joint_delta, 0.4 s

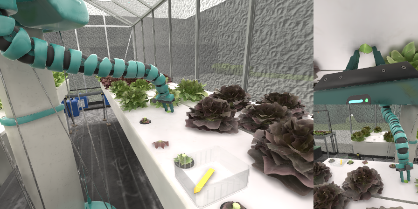R joints -80 24 13 2 16 -20 -23, 468 478 15, 11 36 -93, -96 29 0, 39. Torso joints 805. Camera 804 -488 350, -39 88 -28, 92 39 -6

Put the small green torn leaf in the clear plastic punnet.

R432467569560588441538499
